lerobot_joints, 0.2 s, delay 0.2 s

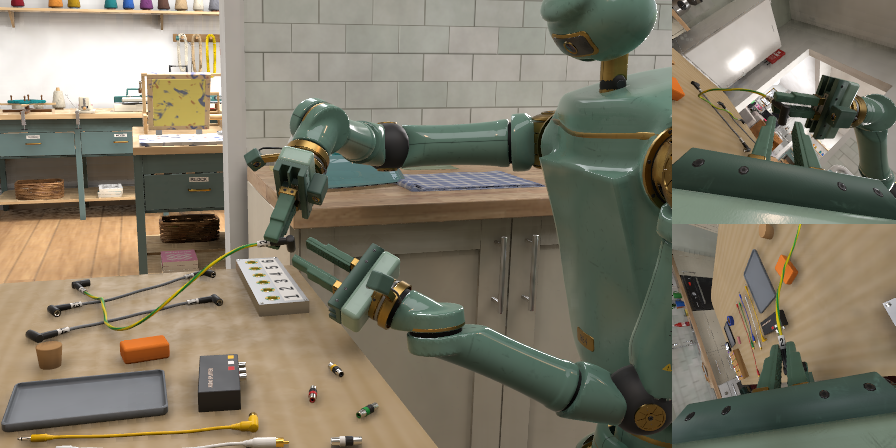R joints 103 21 -76 86 -117 66 -118, 660 25 948, 37 63 -69, -10 -71 -70, 9. L joints 21 -8 -10 110 -105 27 -45, 613 33 922, 78 -51 37, -62 -51 60, 24. Torso joints 176. Camera 687 1070 1192, -11 -97 -21, -99 11 1
{"right_j1.pos": 102.7, "right_j2.pos": 21.1, "right_j3.pos": -76.4, "right_j4.pos": 86.3, "right_j5.pos": -117.5, "right_j6.pos": 66.0, "right_j7.pos": -118.2, "right_grip.pos": 8, "left_j1.pos": 20.5, "left_j2.pos": -7.8, "left_j3.pos": -10.5, "left_j4.pos": 110.1, "left_j5.pos": -104.6, "left_j6.pos": 26.6, "left_j7.pos": -45.1, "left_grip.pos": 22, "t1.pos": 176.2}

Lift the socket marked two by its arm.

{"right_j1.pos": 102.7, "right_j2.pos": 21.1, "right_j3.pos": -76.4, "right_j4.pos": 86.3, "right_j5.pos": -117.5, "right_j6.pos": 66.0, "right_j7.pos": -118.2, "right_grip.pos": 0, "left_j1.pos": 23.5, "left_j2.pos": -9.6, "left_j3.pos": -10.9, "left_j4.pos": 107.2, "left_j5.pos": -108.2, "left_j6.pos": 24.8, "left_j7.pos": -42.1, "left_grip.pos": 22, "t1.pos": 176.2}
